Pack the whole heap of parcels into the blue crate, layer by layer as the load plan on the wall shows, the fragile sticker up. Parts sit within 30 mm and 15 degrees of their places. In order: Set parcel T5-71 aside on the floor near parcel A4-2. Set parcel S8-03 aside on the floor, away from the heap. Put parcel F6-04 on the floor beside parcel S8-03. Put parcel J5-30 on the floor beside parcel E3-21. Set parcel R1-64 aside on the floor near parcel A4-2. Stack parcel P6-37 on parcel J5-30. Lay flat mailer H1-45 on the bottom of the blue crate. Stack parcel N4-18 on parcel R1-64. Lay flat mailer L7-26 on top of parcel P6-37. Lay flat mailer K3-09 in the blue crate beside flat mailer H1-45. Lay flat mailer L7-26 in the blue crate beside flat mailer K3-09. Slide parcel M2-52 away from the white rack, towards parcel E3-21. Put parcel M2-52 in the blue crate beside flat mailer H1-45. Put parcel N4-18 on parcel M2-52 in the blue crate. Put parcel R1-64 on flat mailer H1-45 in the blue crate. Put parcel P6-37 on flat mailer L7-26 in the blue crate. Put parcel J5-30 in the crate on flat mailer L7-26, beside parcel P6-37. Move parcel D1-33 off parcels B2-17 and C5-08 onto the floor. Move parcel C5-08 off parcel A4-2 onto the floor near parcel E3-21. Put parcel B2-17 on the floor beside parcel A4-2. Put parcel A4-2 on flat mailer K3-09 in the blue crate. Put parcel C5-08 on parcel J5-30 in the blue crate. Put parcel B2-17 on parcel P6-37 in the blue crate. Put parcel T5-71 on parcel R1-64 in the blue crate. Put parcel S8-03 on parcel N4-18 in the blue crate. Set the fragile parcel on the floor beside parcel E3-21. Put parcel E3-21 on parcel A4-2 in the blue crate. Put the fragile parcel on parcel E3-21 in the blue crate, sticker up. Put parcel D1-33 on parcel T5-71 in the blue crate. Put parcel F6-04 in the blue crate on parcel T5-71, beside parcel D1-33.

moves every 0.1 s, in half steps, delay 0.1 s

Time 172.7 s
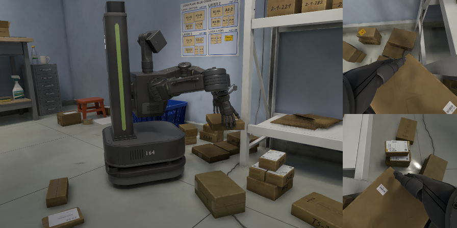C513 R577584595513574566517564425023t558574573i527606594m505612600r483606596l462590582e545524513 L578584626511574434481436425023t558426573i527394593m505388600r483394595l462410582e523522696

R460490570506552500500e538446587 L516492535496552499500
R461490572506552498500m500499501r501496502l503487506e534438596 L515490533494552500500
R464488573506554498500e529434606 L515490531494550500500
R464488575506554498500e525438612 L514490529494550502500i498515508m500501501
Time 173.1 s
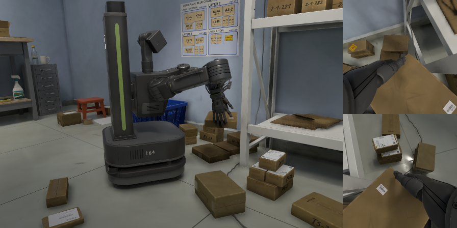C513 R571583603530574560496564423023t558574573i527606594m505612600r483605596l462590582e551515524 L580582634492574434461436433023t558426573i526393594m505388600r483394595l462410582e521525700

R467488577506554498500e518444616 L511492526494550502500l503512506e499506503
R469488578505552496500i498487507r501497501e511446621 L508492525494552502500e501494496
R472488579505552496500e505452623 L508490523494552502500i499516508e503488491
R472488581505552496500e502462620 L507490521496552501500l503512507e504488488
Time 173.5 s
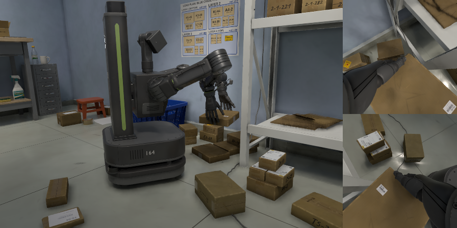C513 R566581613545574550475564427022t558574573i526606594m505612600r483605596l462590582e554506541 L583581640475574438445436446023t558426573i526393594m505387600r483394595l462410582e520526702

R475488582505554496500l503487506e498468619 L506490519496550501500r501503502e508490485
R477488584505554496500m500499500r501498502e488468620 L504492518497550503500i498517508e508490480
R480488585505554496500m500500499e481470618 L501492516497550503500e509490478
R482488584505552496500i499487506 L499492515497550503500e511492477
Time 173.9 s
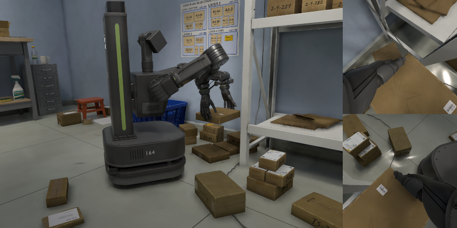C513 R561580623557574535457564436022t558574573i526606595m505612600r483605596l462590582e554500559 L584580645459574447433436463023t558426573i527394594m505387600r483394596l462410583e521523700

R486490583505552496500l504487507 L496492514497550503500i498517508r500502502l503512505e511494477
R489490573504546494500i499486506 L495492510497544503500e509492478
R494492559504536494500 L493494504497534505500e508492478
R501494540504524494500m500500501r500497501l504485507 L490496501497522505500i498518508e506494485
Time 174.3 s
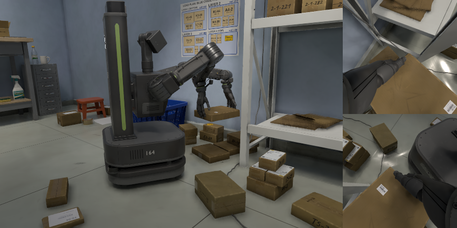C513 R557579634564574520442563449023t558574573i526606594m505612599r483606596l462591582e551497574 L586579649447574459425436481022t558426573i526394594m505388600r483394596l462411583e523522696

R506496525 L489498497497512505500
hold
Ri499486507 Lr500502501
R513498506503504495500
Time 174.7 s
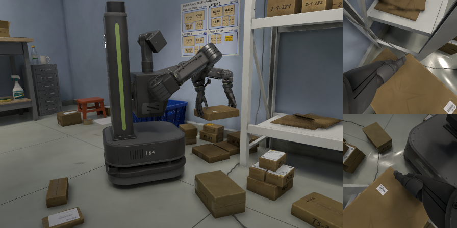C513 R556578637565574516439564453023t558574573i526606594m505613600r483605595l462590582e550498579 L586578650445574462424436487022t558426573i526394594m505388600r483394596l463411583e523521695

Rr500498501 Lr500502500
hold
Rr500499502 Li498518508
Ri499485508 B500501500
Rl504485507 Lr500501501 B499506502
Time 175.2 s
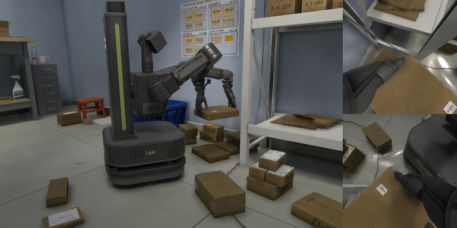C513 R556578638565574516439564453023t558574573i526606594m505613600r483606595l462590582e550498580 L586578650444574463424437487022t558426573i526394594m505388600r483395595l462411583e523521695

Ll502511505 B498512505
Rr501498501 B497519508
Rr501498500 Lm499500500 B496525510
B495531512
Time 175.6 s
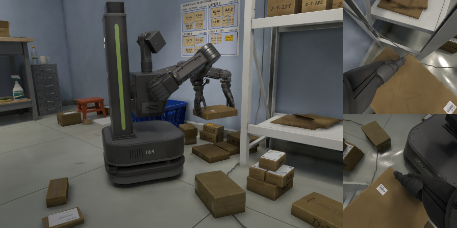C513 R554578643565574516439564453023t558574573i526606594m505613600r483606596l462590582e548498585 L583578656445574462424437486022t558426573i526394594m505388600r483394596l462411583e520521699

B494537515
Ri499484507 Li498519508 B493542517
Rr500499501 Lm501500500r501501501 B492547519
Ll503511506 B491552521
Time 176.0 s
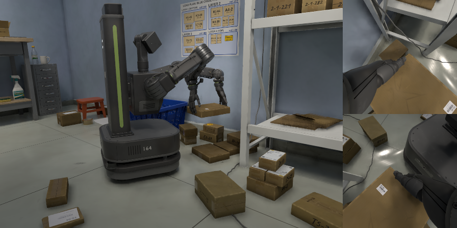C513 R545578660564574519441564450023t558574573i526606594m505613600r483605595l462590582e542498602 L574578675447574460425436483022t558426573i526394594m504388600r483394595l462411583e509521715

B491557524
Lr500501500 B490561525
B489565526
B488568527
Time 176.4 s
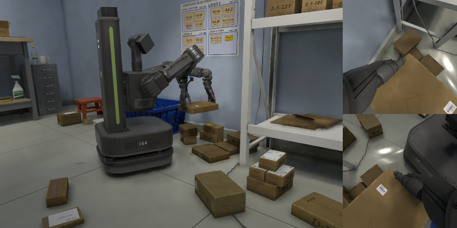C513 R531579687563574523444564446023t558574573i527605594m505612600r483606596l462590583e531498629 L559578703449574456426436478022t558426573i526394594m505387600r483394596l462410583e491521740

B487570529
Rl503485507 Li498520509 B487572530
Rr499499500 B487574530
Lr500501501 B487575530
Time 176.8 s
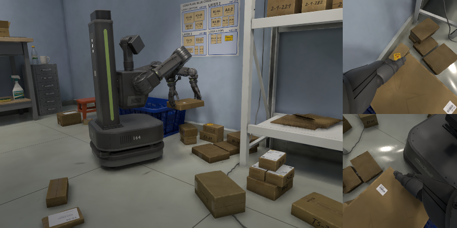C513 R510578719561574528449564442023t558574573i527605594m505612600r483606596l462590583e515498661 L536578738453574452428437472022t558426573i526394594m505387600r483394595l462410583e466521769

B487575531
B487575531
Rr500500501l504485506 B487574530
Ll503512505 B487573529
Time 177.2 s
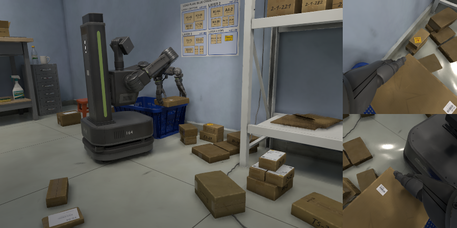C513 R485578752558574534454564438023t558574573i526605594m505612600r482605595l462589583e495498695 L509578773458574448431436466022t558426573i526394594m505387600r483394595l462410583e437521797

Li498521509 B487571529
Rr501500500 B488569528
B489566527
B489563526
